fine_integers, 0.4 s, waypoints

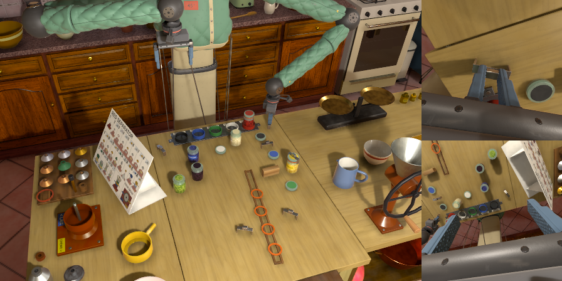R 613 -190 578, 0 0 -100, 0 -100 0, 110. L 364 322 39, 0 0 -100, 90 -45 0, 19. Base. Camera 1899 -335 1297, -74 16 -65, 22 98 0
61252,-18978,57829,31392,-4,-31,11000,36397,32248,3929,26696,16541,-15,1939,0,0,0

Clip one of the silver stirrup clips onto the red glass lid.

61278,-18983,57820,31402,2,-20,11000,36472,32194,7165,26730,16482,-28,0,22,-5,-1
